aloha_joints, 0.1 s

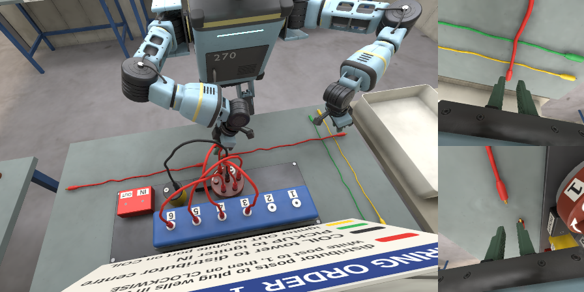R joints 119 21 -114 103 -92 91 -9, 448 -152 76, 1 -40 -91, 100 0 1, 22. L joints 125 52 -124 115 -103 87 -27, 435 359 75, 0 41 -91, -100 -1 0, 22. Torso joints 453. Base. Camera 874 -180 765, -54 5 -84, 16 99 -4
[2.188, 0.916, -2.163, 2.001, -1.799, 1.525, -0.471, 0.20, 2.073, 0.360, -1.994, 1.799, -1.603, 1.588, -0.153, 0.20, 0.453, 0.000, 0.000, 0.000]

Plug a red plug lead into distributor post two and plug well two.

[2.188, 0.910, -2.162, 1.999, -1.797, 1.528, -0.468, 0.20, 2.072, 0.365, -1.995, 1.800, -1.605, 1.585, -0.155, 0.20, 0.453, 0.000, 0.023, 0.000]
